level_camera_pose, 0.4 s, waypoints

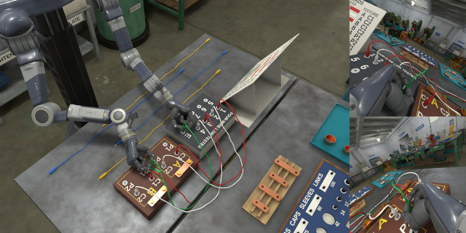R -91 981 539, 81 48 -33, -32 -10 -94, 0, tips 20 36 106, 19 57 107, 6 45 63, -10 43 55, -22 42 50. L 32 956 689, 7 49 -87, -100 2 -7, 1, tips 18 -35 106, 19 -57 107, 6 -45 63, -10 -43 55, -22 -42 50. Base. Camera 1058, 0 78 62, 100 1 0
R477745385581548467468490406000t500500500i500500500m500500500r500500500l500500500 L508739422507549413400502493001t500500500i500500500m500500500r500500500l500500500 B500500500

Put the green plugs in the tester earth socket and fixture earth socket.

R477747385581549467468490406000t500518489i504482487 L508740423507549413400502493000t501482490i504517487m500500499
